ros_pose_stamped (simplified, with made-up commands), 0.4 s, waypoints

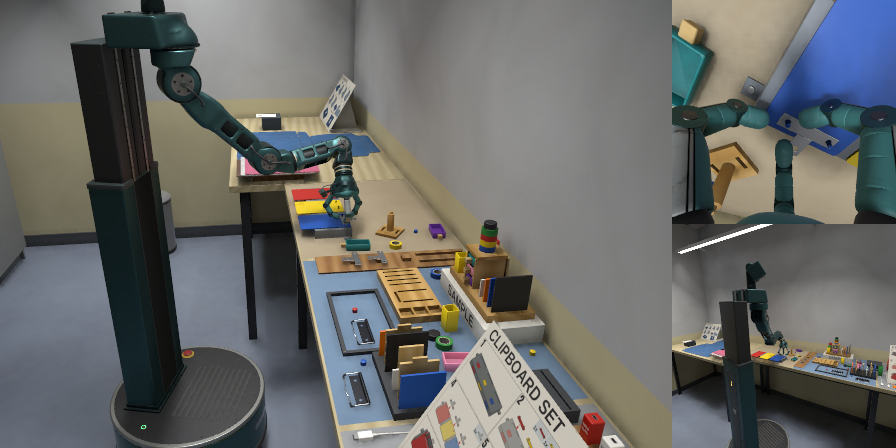R 521 210 848, 1 0 -100, -30 95 0, 33, tips 0 -25 136, 21 12 136, -21 12 137. Base. Camera 700 -1463 1569, -11 91 -40, 99 13 1
pose: {position: {x: 0.5214, y: 0.2099, z: 0.8481}, orientation: {x: -0.154, y: 0.988, z: 0.001, w: 0.006}}
gripper: {position: 0.0325}
thumb: {thumb_x: 0.0000, thumb_y: -0.0246, thumb_z: 0.1363}
index: {index_x: 0.0213, index_y: 0.0123, index_z: 0.1363}
middle: {middle_x: -0.0212, middle_y: 0.0123, middle_z: 0.1365}
base: {forward: 0.0000, left: 0.0000, turn_left: 0.000}

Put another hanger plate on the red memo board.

pose: {position: {x: 0.4936, y: 0.1276, z: 0.8522}, orientation: {x: -0.384, y: 0.923, z: -0.016, w: -0.009}}
thumb: {thumb_x: 0.0000, thumb_y: -0.0245, thumb_z: 0.1363}
index: {index_x: 0.0218, index_y: 0.0126, index_z: 0.1364}
middle: {middle_x: -0.0218, middle_y: 0.0126, middle_z: 0.1367}
